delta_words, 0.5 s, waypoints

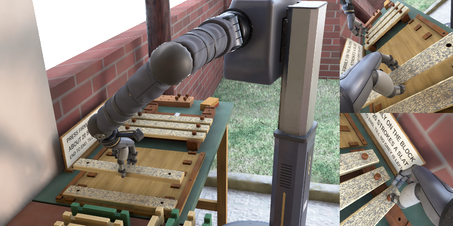R -184 625 1509, -1 100 0, -98 -1 -21, 20, tips 14 31 123, 24 66 125, 7 66 125, -10 40 66, -21 39 60. L -168 618 1019, -1 100 0, -29 0 -96, 44, tips 15 -17 125, 24 -76 126, 7 -76 125, -10 -40 59, -21 -40 54. Base. Camera 691, -2 39 92, 100 5 0

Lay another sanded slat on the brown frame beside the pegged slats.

R right 2 down 26 away 3 tipaway 0 open 6t502493503i500499500m499499500r500499500l500500499 L left 4 up 5 away 2 tipaway 0 close 15t502478495i499512498m499511497r500499497l500498497 B500500500
